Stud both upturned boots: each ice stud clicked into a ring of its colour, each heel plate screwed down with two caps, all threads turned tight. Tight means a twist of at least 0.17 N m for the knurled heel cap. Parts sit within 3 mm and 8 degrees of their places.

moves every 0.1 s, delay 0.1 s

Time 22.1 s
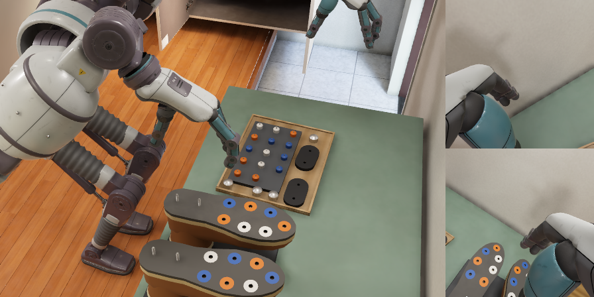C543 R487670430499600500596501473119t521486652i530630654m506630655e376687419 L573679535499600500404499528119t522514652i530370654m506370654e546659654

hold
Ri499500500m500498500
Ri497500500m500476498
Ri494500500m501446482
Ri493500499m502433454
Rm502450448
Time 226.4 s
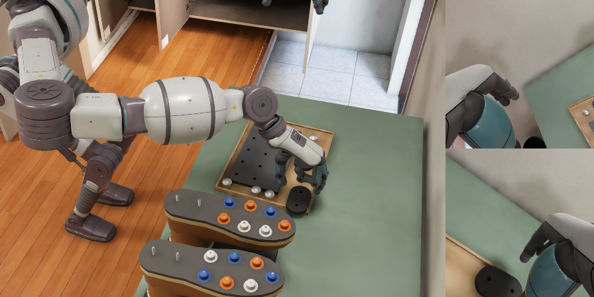C543 R548745476500600491593497464041t521516653i521600655m509554593e411677462 L548679576499600500404499528119t522514652i530370654m506370654e521659694

Rt500502500i500494500m500500499
Rt500501500i500499500m500500499
Rt500504500i500497500
Rt500501500i500501500m500500501
Rt500501500m500500501
hold
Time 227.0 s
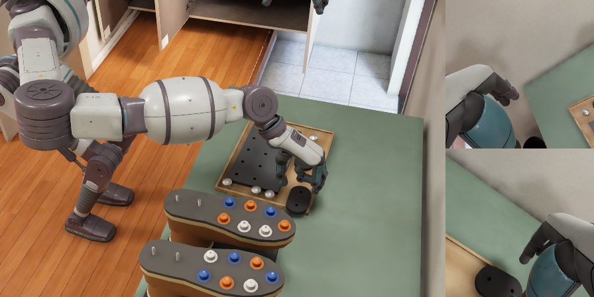C543 R548745476500600491593497464038t521518653i521598655m509554593e411677462 L548679576499600500404499528119t522514652i530370654m506370654e521659694

hold
R501506501
R501513502500499499500
R502519503500498499500
R502520503501498499500
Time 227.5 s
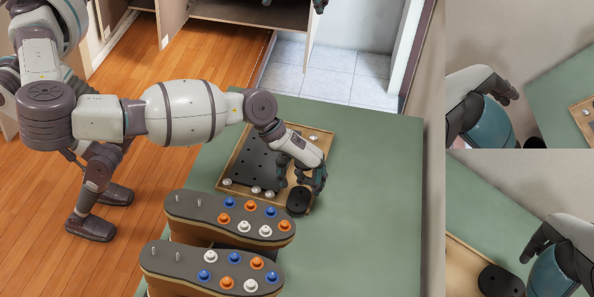C543 R548750477500600491594497465038t521518653i521598655m509554593e412678462 L548679576499600500404499528119t522514652i530370654m506370654e521659694

R501517502e503509500
R500513501
R500511500
R500508500
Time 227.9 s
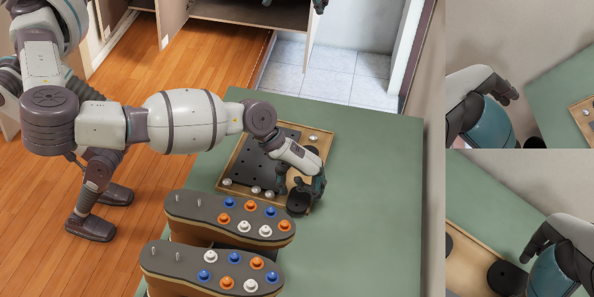C543 R548756477501600492594497466038t521518653i521598655m509554593e413681462 L548679576499600500404499528119t522514652i530370654m506370654e521659694

R500505500
hold
R500501500
Rt500501500i500498500
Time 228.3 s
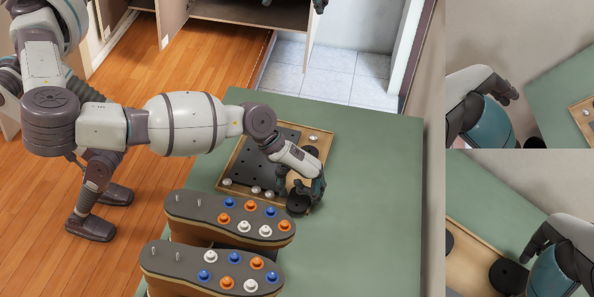C543 R548757477501600492594496466038t521518653i521598655m509554593e413681462 L548679576499600500404499528119t522514652i530370654m506370654e521659694

Rt500505500i500495500
Ri500495500
Rt500505500i501494500
Rt500504500i501494500
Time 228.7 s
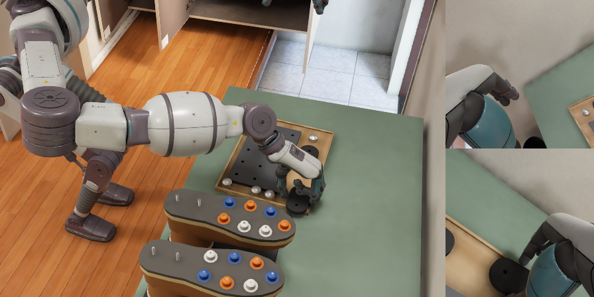C543 R548757477501600492594496466032t521522654i522593655m509554593e413681462 L548679576499600500404499528119t522514652i530370654m506370654e521659694

Rt500500499i500498500
Rt500505499i500494499m500500498
Rt501511498i501489498m500499496
Rt501515498i502486497
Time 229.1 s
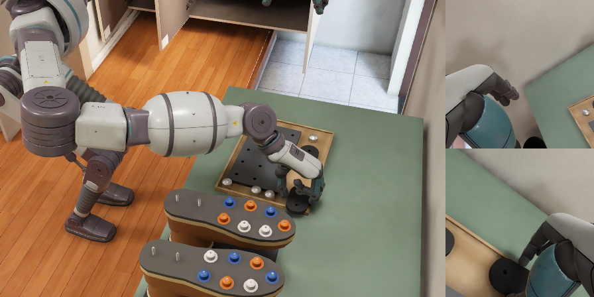C543 R548757477501600492594496466030t521522653i522591655m509554591e413681462 L548679576499600500404499528119t522514652i530370654m506370654e521659694

Rm500500496
Rt501515498i502486498m500500496
Rm500500496
Rt501511499i501491499m500500496
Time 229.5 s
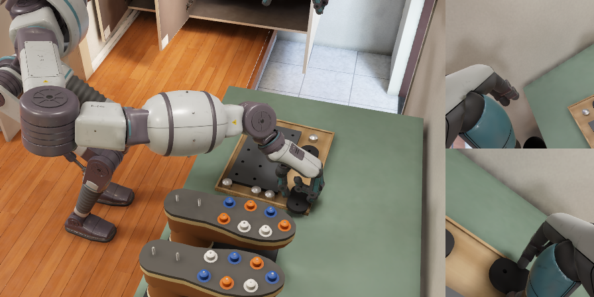C543 R548756478501600492594496466024t522526653i523586654m509554586e413681462 L548678576499600500404499528119t522514652i530370654m506370654e521659694

Rt500511498i501490498m500500496
hold
Rt500509498i501493498m500500498
R501503499t500503500i500498500m500500501
R501502499t500499500i500501500m500500502
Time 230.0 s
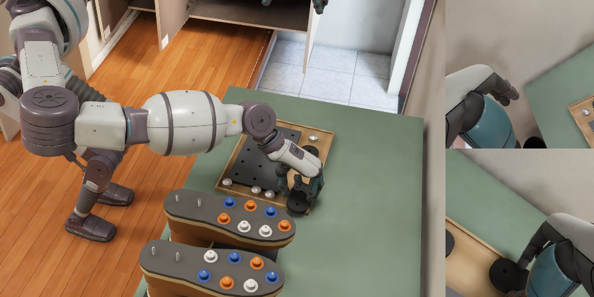C543 R548757478502600492594496466025t522525653i523586654m509554582e413681462 L548678576499600500404499528119t522514652i530370654m506370654e521659694

hold
R500502499i500502500
Rt500499500i500503500
R500501499t500498500i499505500
R500495499t500493500i499512500m500500503
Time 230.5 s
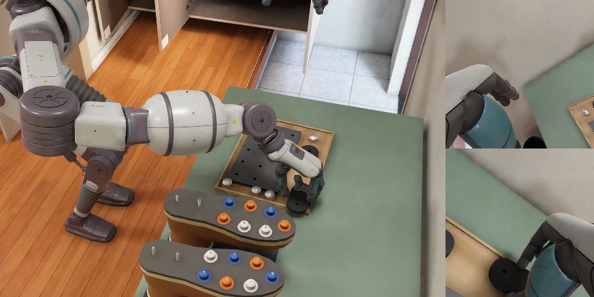C543 R548756477501600492594496466028t522522653i523587654m509554584e413681462 L548679576499600500404499528119t522514652i530370654m506370654e521659694

R500489500t500490500i499517500m500500505
R500486500500503500500t500489500i499516500m500500506
R500488500500508500500t500489500i500511500m500501505
R500493500500513499500t500489500i500509501m500501504
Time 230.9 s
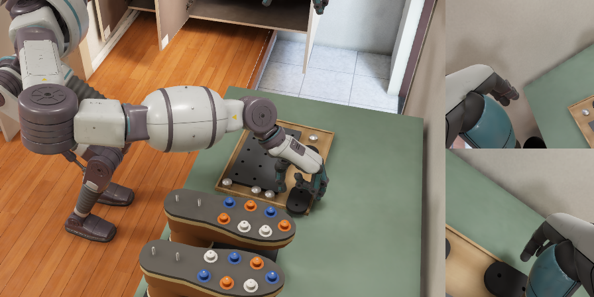C543 R548752477501600492592496461049t522511653i521606654m509554590e413679462 L548679576499600500404499528119t522514652i530370654m506370654e521659694

R501497500500516499500t500489500i500509501e509501503
R501499500500517499500t500489500i500510500
R501499500500518499500t500492500i500508500
R500498500500518499500t500496500
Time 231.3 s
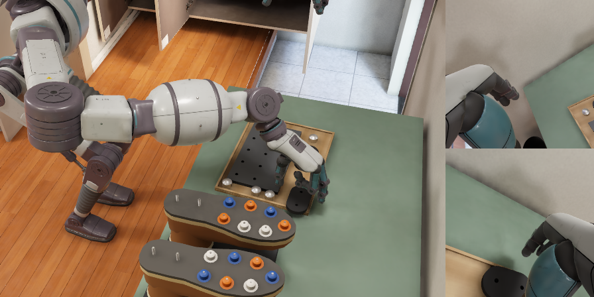C543 R549751477501600493580495440068t522497653i521617655m509555593e417679464 L548679576499600500404499528119t522514652i530370654m506370654e521659694

R500498501500518500500i500502500
R500498501500518500500
R500499500499519500500
R500499500499519499500e518499508
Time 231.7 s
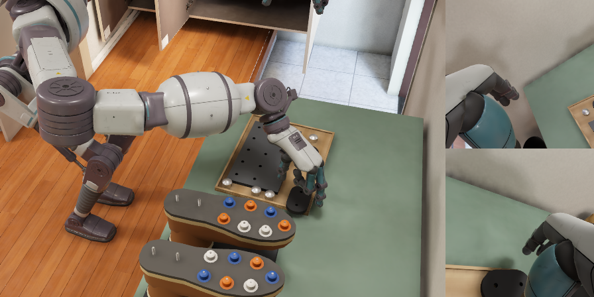C543 R548750477500600493561494421070t522496653i521619655m509555593e423677466 L548679576499600500404499528119t522514652i530370654m506370654e521659694

R501499500500518499500
R501499500500518500500
R500498500500518500500
R500498501499518499500
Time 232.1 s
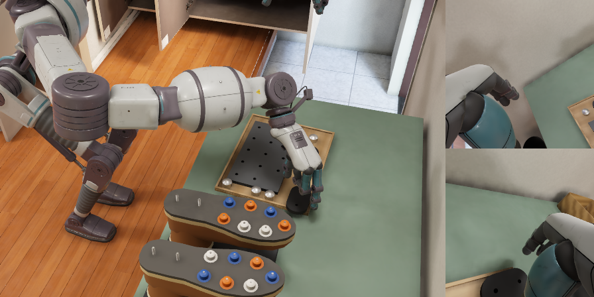C543 R549749477499600493537494407070t522496653i521619655m509555593e430676470 L548679576499600500404499528119t522514652i530370654m506370654e521659694

R500498500499518499500e517501509
R500499500500518500500
R500499500500518500500
R501498500500518500500
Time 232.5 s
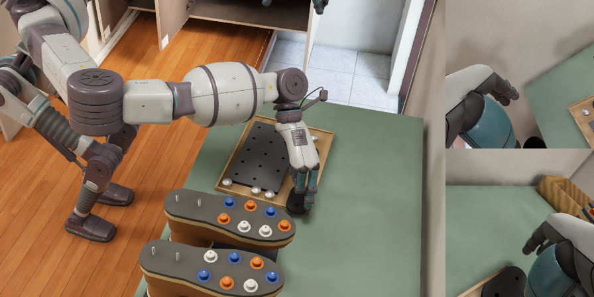C543 R548749477499600493511493401070t522496653i521619655m509555593e437677473 L548679576499600500404499528119t522514652i530370654m506370654e521659694

R501498500499518500500
R500498500499518500500e518505511
R500499500500518499500
R500500500500517499500e517496512
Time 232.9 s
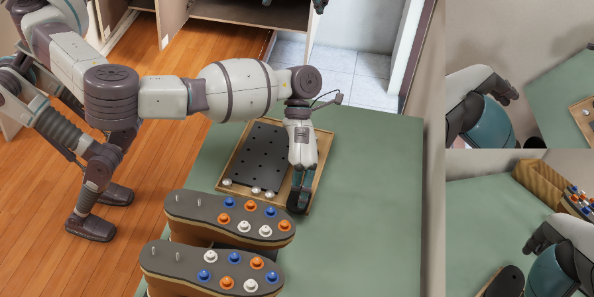C543 R548748477498600493484493402070t522496653i521619655m509555593e444678477 L548679576499600500404499528119t522514652i530370654m506370654e521659694

R500499500500515500500e517490513
R500498500499511500500
R500499500500507500500
R500500500500504500500
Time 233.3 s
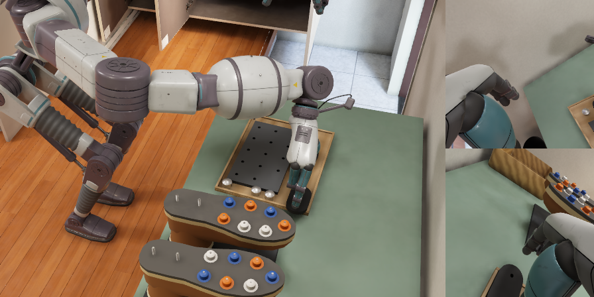C543 R549747477498600493468493406070t522496653i521619655m509555593e448676481 L548679576499600500404499528119t522514652i530370654m506370654e521659694

hold
hold
hold
R501505500
R501511500
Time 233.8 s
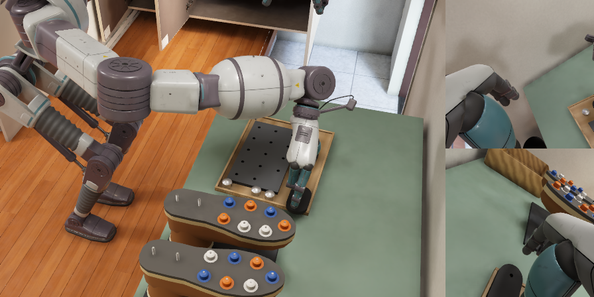C543 R548748477498600493466492406070t522496653i521619655m509555593e449676481 L548679576499600500404499528119t522514652i530370654m506370654e521659694

R500517501
R500517501
R500515501
R500511500
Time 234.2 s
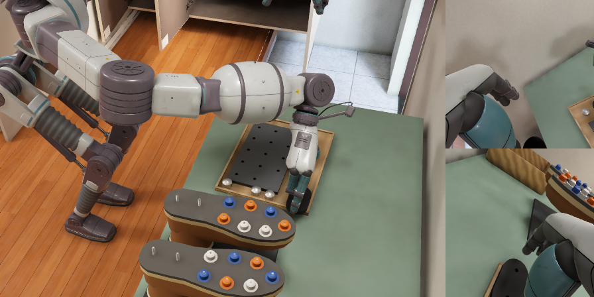C543 R549754477497600493466492406070t522496653i521619655m509555593e450679482 L548679576499600500404499528119t522514652i530370654m506370654e521659694

R500510499
R500508499
R500505499
R500502500
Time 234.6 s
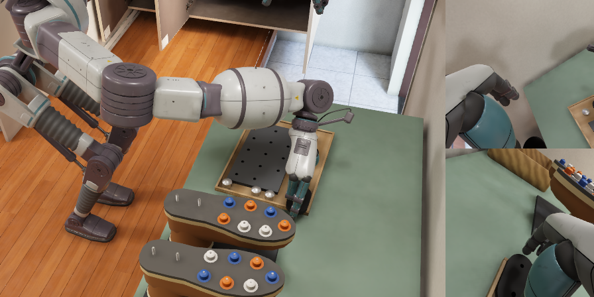C543 R549758477498600493466493406070t521496653i521619655m509555593e450680482 L548679576499600500404499528119t522514652i530370654m506370654e521659694

hold
Rt500502500i500498500
Rt500506500i500495500
Ri500495500
Rt500507500i500495500
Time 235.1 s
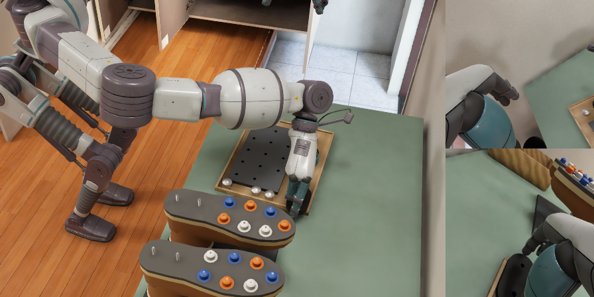C543 R549758477498600493466493406067t521498653i521616655m509555593e450680482 L548679576499600500404499528119t522514652i530370654m506370654e521659694

Rt500507500i500495500
Rt500507500i500495500
Rt500505501i500498500
Rt500509502i500495501m500500498
Rt500513501i501490501m500499496
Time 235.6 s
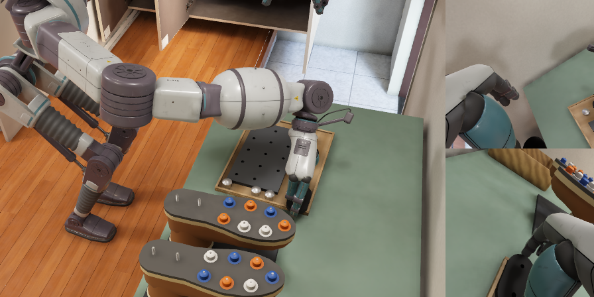C543 R549758477498600494466493406063t521500653i521612655m509555592e450680482 L548679576499600500404499528119t522514652i530370654m506370654e521659694

Rt500514501
Rm500500496
Rm500500496
Rm500500496
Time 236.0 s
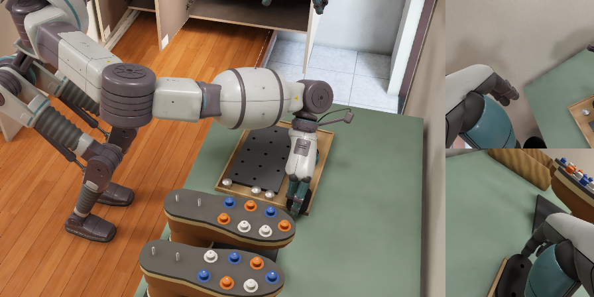C543 R549758477498600494466493406061t521501653i522612655m509554587e450680482 L548679576499600500404499528119t522514652i530370654m506370654e521659694

Rm500500496
hold
Rm500500496
hold
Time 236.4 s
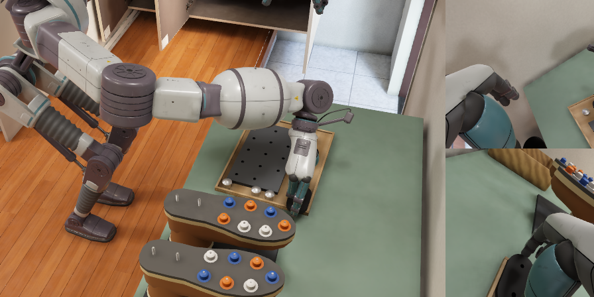C543 R549758477498600494466493406061t521501653i522612655m509554583e450680482 L548679576499600500404499528119t522514652i530370654m506370654e521659694

Rm500500497
R500500499m500501498
R500498499
R500495499
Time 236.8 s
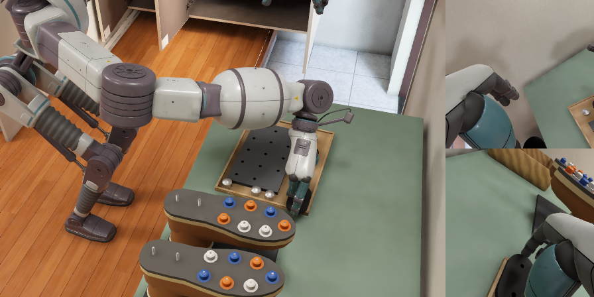C543 R549758477498600493466493406061t521502653i522612655m509555580e450680482 L548679576499600500404499528119t522514652i530370654m506370654e521659694

R500491500
R500488501
R500486501
R500486500
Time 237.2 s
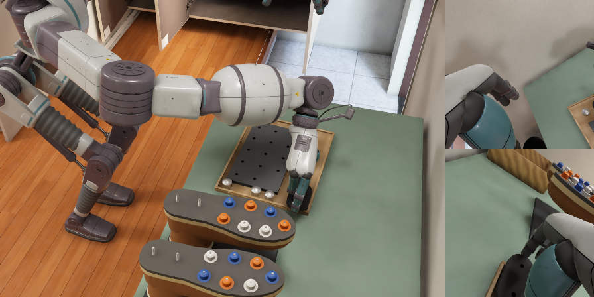C543 R549753477498600493466492406061t521502653i522612655m509555579e450677482 L548679576499600500404499528119t522514652i530370654m506370654e521659694

R500487500
R500492500
R500497500
hold
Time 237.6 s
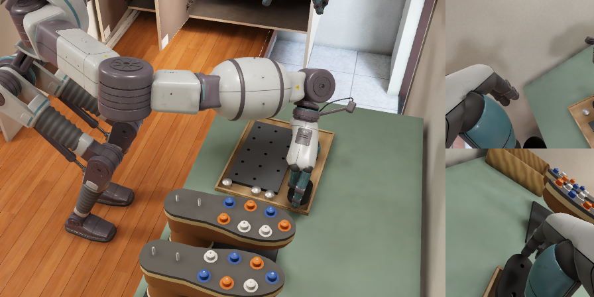C543 R549749477498600493466492406061t521502653i522612655m509555579e449676482 L548679576499600500404499528119t522514652i530370654m506370654e521659694

Rt501511501i500489501m500501499
R500499500
R499494500
R498487498
R495479495500495501500
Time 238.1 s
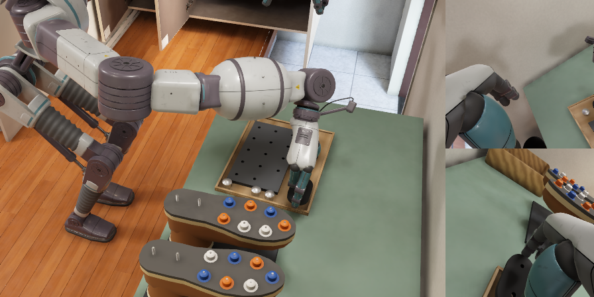C543 R548748477498600493466492406062t522502653i521612655m509556579e449674481 L548679576499600500404499528119t522514652i530370654m506370654e521659694

R492472491501490501500e481488488
R488464488502486501500e471485483
R485459485502484500500e466483481
R484456484502483500500e462482481
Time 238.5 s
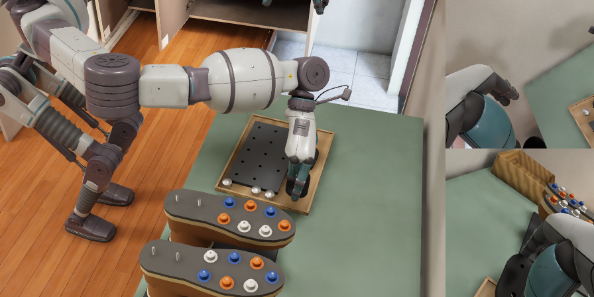C543 R545735473497600494481494402062t522502653i521612655m509556579e438668475 L548679576499600500404499528119t522514652i530370654m506370654e521659694

R484457484502483501500e463485483
R482459482502482501500e461488483
R479463478502483500500e457493482
R476470475502483500500e455498482
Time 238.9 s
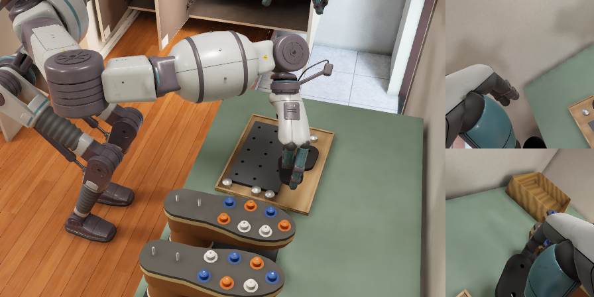C543 R537717466498600496507496400062t522502653i521612655m509556579e421663468 L548679576499600500404499528119t522514652i530370654m506370654e521659694

R474479474502483500500e456504483
R474487473501483500500
R473493472501483500500
R471496469501483500500
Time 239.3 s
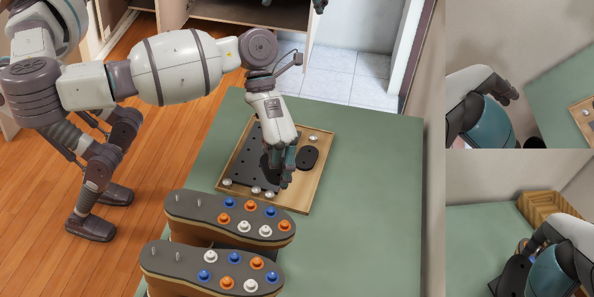C543 R526709455498600498532498405062t522502653i521612655m509556579e402665462 L548679576499600500404499528119t522514652i530370654m506370654e521659694

R467498466501483500500
R465499465501483500500
R465500464501483500500
R466500464501483500500
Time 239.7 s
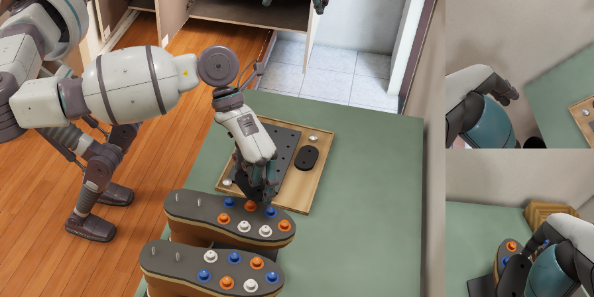C543 R512708441498600498555500416062t522502653i521612655m509556579e381672458 L548679576499600500404499528119t522514652i530370654m506370654e521659694

R466500465501483500500
R466499465501483500500
R466499465501482500500
R466500465500482500500
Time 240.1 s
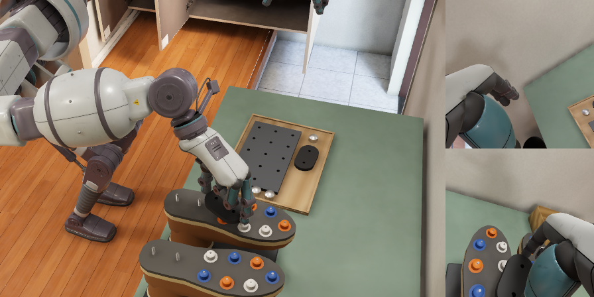C543 R498708427498600499574501433062t522502653i521612655m509556579e366680458 L548679576499600500404499528119t522514652i530370654m506370654e521659694

R466500465500483500500
R466500465501483500500
R467499465501483500500
R469500467501485500500
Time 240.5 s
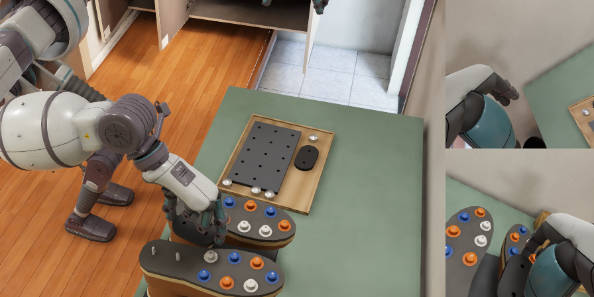C543 R483708412499600500589501454062t522502653i521612655m509556579e356685459 L548679576499600500404499528119t522514652i530370654m506370654e521659694

R473500472500487500500
R480500480500490500500
R488499488500493500500
R495499494
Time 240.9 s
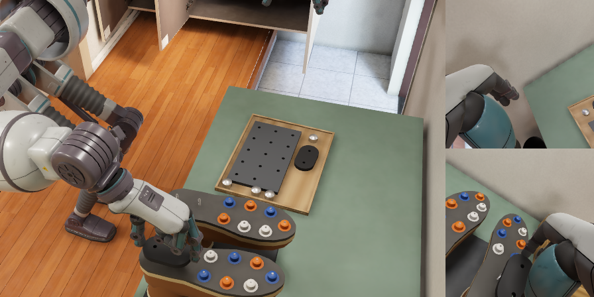C543 R473708401499600500596501471062t522502653i521612655m509556579e354687459 L548679576499600500404499528119t522514652i530370654m506370654e521659694

hold
R500500500
hold
R500501501t499511500i501489500
R500502505
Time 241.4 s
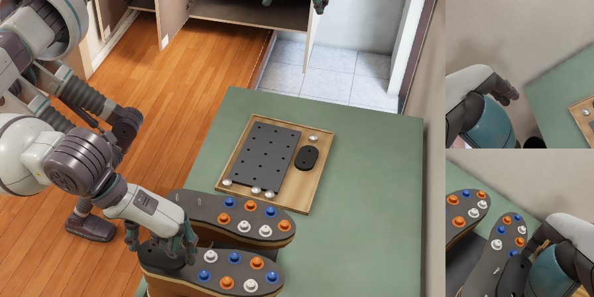C543 R472708401499600500596501472062t522502653i521612655m509556579e354687459 L548679576499600500404499528119t522514652i530370654m506370654e521659694

R500504510500499500500
R500507515
R501509517500499500500
R501508514
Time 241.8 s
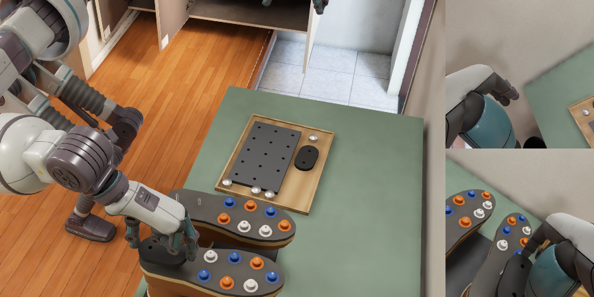C543 R472710405499600500596501473062t521502653i521611655m509556579e351689459 L548679576499600500404499528119t522514652i530370654m506370654e521659694

R500507508
R500507503
R500507501
R500507500
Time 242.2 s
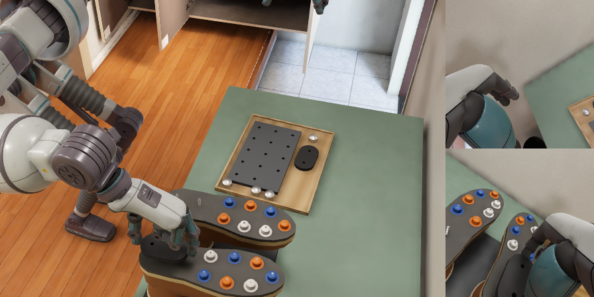C543 R473713408499600500596501473062t521502653i521611655m509556579e350690460 L548679576499600500404499528119t522514652i530370654m506370654e521659694

R500506500
R500503500t501512501i501490501
R500501500
hold
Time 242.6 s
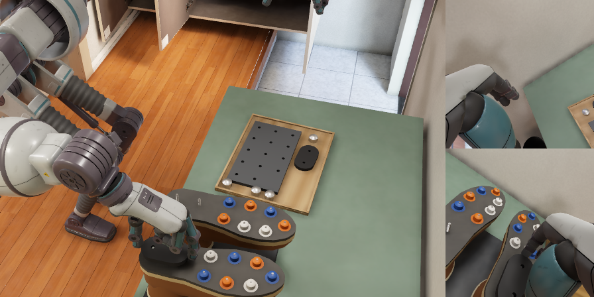C543 R473715408499600500596501473062t521502653i521612655m509556579e349691460 L548679576499600500404499528119t522514652i530370654m506370654e521659694

hold
R500503500
R500507500
R500509500
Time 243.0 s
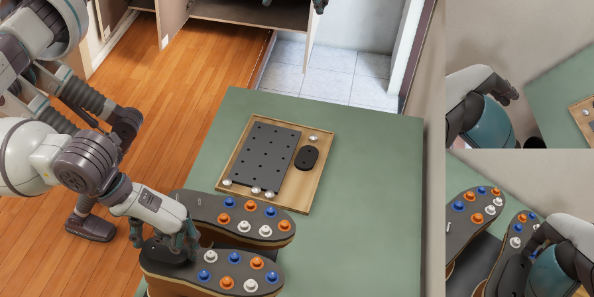C543 R472716408499600500596501473062t521502653i521612655m509556579e349691460 L548679576499600500404499528119t522514652i530370654m506370654e521659694

R500508500
R500505500
hold
hold
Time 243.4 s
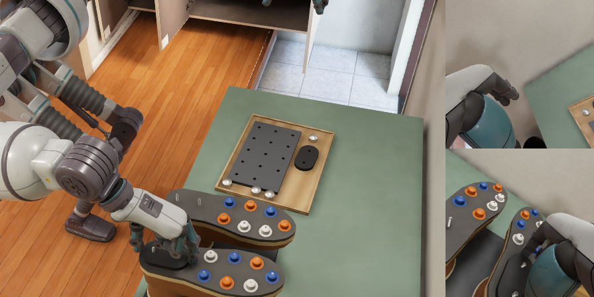C543 R472719408499600500596501473062t521502653i521612655m509556579e348691460 L548679576499600500404499528119t522514652i530370654m506370654e521659694

Rt500505500i500494500
R500500500t500499500i500499500
Ri500501500
hold
Rt500500501i500501500
Rt500499500i500501500
R500499500t500497500i500503500
R500498500t500498500
R500493500m500499503
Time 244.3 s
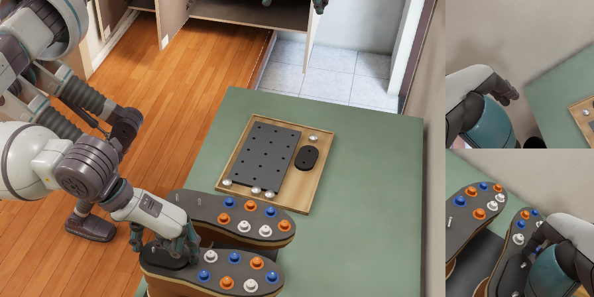C543 R472719408499600500596501473067t521499653i521616655m509556579e348691460 L548679576499600500404499528119t522514652i530370654m506370654e521659694

R501487501m500500507
R506480507500502500500m500500507
R512479515500505500500m500500507
R522485528500510500500t501501500m500499506
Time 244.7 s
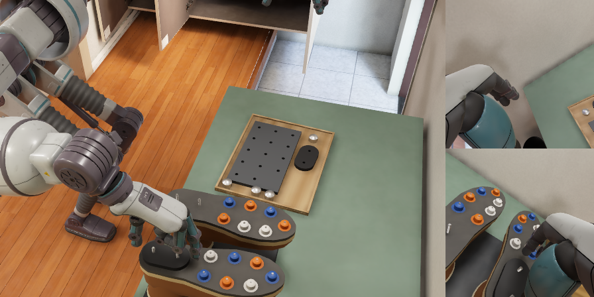C543 R474713410499600500596501471068t521498653i521617655m509556585e350689460 L548679576499600500404499528119t522514652i530370654m506370654e521659694

R530494539500513500500m500499506
R534498545500515500500i500501500m500499505
R535499545500515500500
R535499545500515500500e525488497 Le501500500
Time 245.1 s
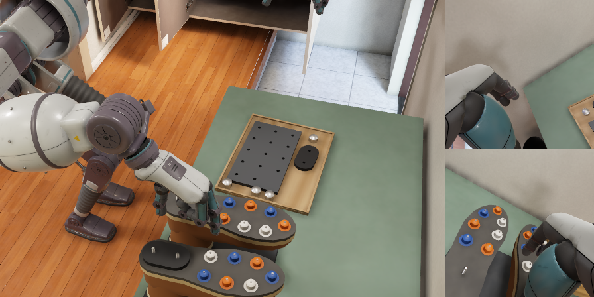C543 R487710426499600500588501453067t521499653i521618655m509554592e357685458 L548679576499600500404499528119t522514652i530370654m506370654e521659694

R534499544500515500500
R534500544500515500500
R535497544500515499500
R535499545500515499500e540482500
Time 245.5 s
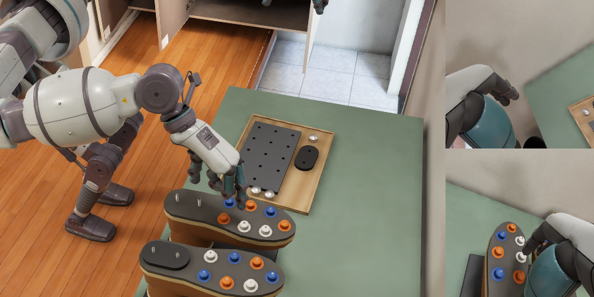C543 R501709445499600500576501435067t521499653i521618655m509554593e370677457 L548679576499600500404499528119t522514652i530370654m506370654e521659694

R534500545500515499500
R534504544500515500500
R534506543500516500500
R534512543500516500500
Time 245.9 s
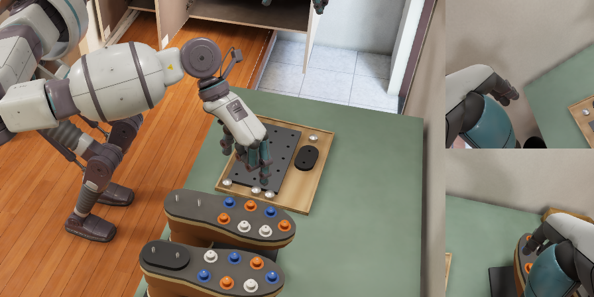C543 R516710463500600500560500420067t521499653i521618655m509554593e390669459 L548679576499600500404499528119t522514652i530370654m506370654e521659694

R533517542500515500500e555487513
R531523540500515500500e553493514
R530528538500515500500e554495517
R529530537500515500500e553497519
